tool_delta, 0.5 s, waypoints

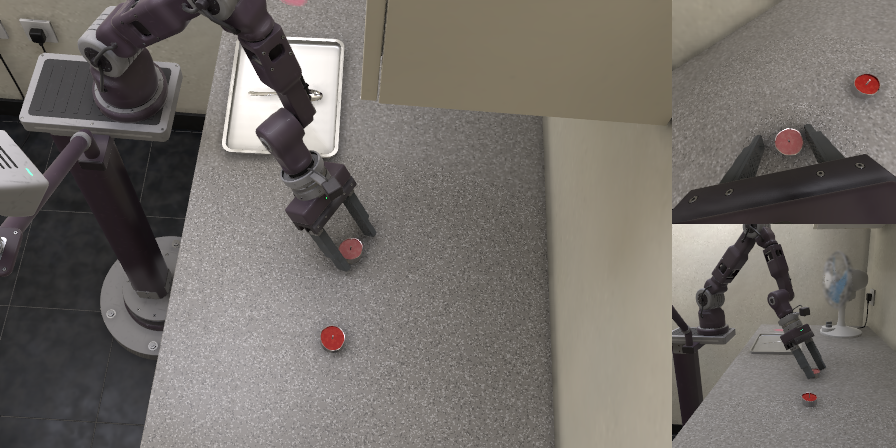R 44 1204 585, 47 83 -32, -57 0 -82, 66. Camera 1223, 1 89 46, 100 -1 0

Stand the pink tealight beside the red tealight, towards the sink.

R500500500500500500451
